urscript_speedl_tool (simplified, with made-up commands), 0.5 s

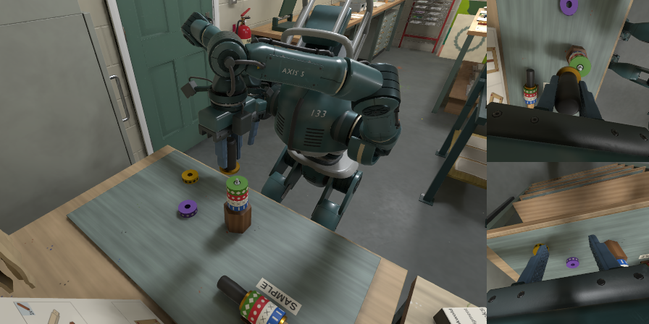R -7 442 690, -15 97 -21, 81 0 -59, 66. L -29 342 455, -1 100 0, 66 1 75, 31. Base. Camera 1456, 0 62 79, 100 0 0

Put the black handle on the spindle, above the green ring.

right: speedl(in_tool([0.000, 0.000, 0.000, 0.00, 0.00, 0.00]), a=5)
right: rq_move(102)
left: speedl(in_tool([0.007, 0.051, 0.052, 0.00, 0.00, -0.34]), a=5)
left: rq_move(207)
set_base([0.000, 0.000, 0.000])
